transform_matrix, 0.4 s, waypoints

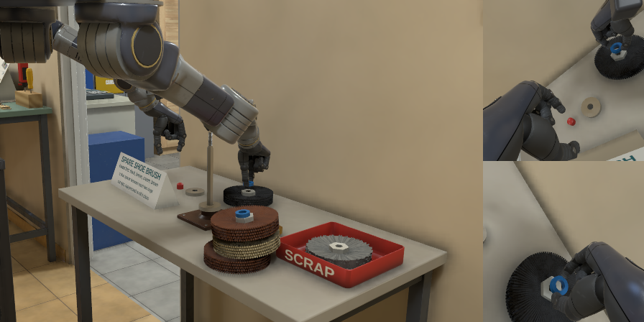R 646 132 59, 0 -1 -100, 85 52 0, 12, tips 15 29 124, 15 67 125, 7 45 63, -11 43 56, -22 42 51. L 499 305 141, 0 -1 -100, -100 1 0, 31, tips 15 -15 124, 15 -78 125, 6 -43 74, -10 -40 66, -21 -39 59. Base. Camera -326 -976 473, 63 74 -23, 76 -64 2
right matrix: -0.521 0.854 0.000 0.646 0.854 0.521 -0.007 0.132 -0.006 -0.004 -1.000 0.059; gripper: 0.012; thumb: 0.015 0.029 0.124; index: 0.015 0.067 0.125; middle: 0.007 0.045 0.063; ring: -0.011 0.043 0.056; little: -0.022 0.042 0.051
left matrix: -0.005 -1.000 0.000 0.499 -1.000 0.005 -0.006 0.305 0.006 0.000 -1.000 0.141; gripper: 0.031; thumb: 0.015 -0.015 0.124; index: 0.015 -0.078 0.125; middle: 0.006 -0.043 0.074; ring: -0.010 -0.040 0.066; little: -0.021 -0.039 0.059
base: 0.000 0.000 0.000

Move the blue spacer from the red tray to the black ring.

right matrix: -0.521 0.854 0.000 0.646 0.854 0.521 -0.007 0.132 -0.006 -0.004 -1.000 0.041; gripper: 0.000; thumb: 0.016 0.038 0.122; index: 0.017 0.058 0.123; middle: 0.007 0.044 0.064; ring: -0.011 0.044 0.055; little: -0.022 0.041 0.051
left matrix: -0.005 -1.000 0.000 0.499 -1.000 0.005 -0.005 0.304 0.005 0.000 -1.000 0.141; ring: -0.010 -0.041 0.066
